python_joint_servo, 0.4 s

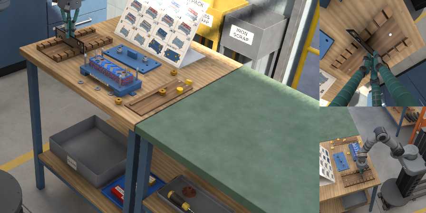R joints 3 1 34 121 -7 29 -103, 538 -28 924, 0 1 -100, -100 -1 0, 9. Torso joints 819. Base. Camera -554 -1477 1812, 64 52 -57, 68 -73 10
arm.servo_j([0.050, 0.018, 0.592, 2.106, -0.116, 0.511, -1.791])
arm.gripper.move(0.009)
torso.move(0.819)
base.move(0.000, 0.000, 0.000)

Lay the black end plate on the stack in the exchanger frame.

arm.servo_j([0.073, 0.021, 0.452, 2.049, -0.158, 0.753, -1.791])
arm.gripper.move(0.000)
